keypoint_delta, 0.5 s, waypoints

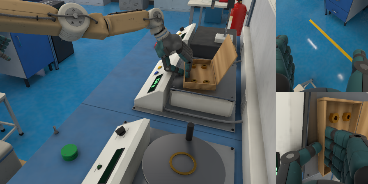R 193 490 857, 54 84 -10, 82 -55 -16, 1, tips 0 -14 177, 43 13 183, 14 13 183, -14 13 183, -43 13 183. L -846 555 1251, 60 68 41, 50 8 -86, 156, tips 0 97 180, 43 -93 183, 14 -93 183, -14 -93 183, -43 -93 183. Camera 1426, -1 58 81, 100 2 0

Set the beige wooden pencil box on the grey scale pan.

R498497502492507502515490498t500491501i500509499m500509499r500509499l500509499 L500500500500499500500500500
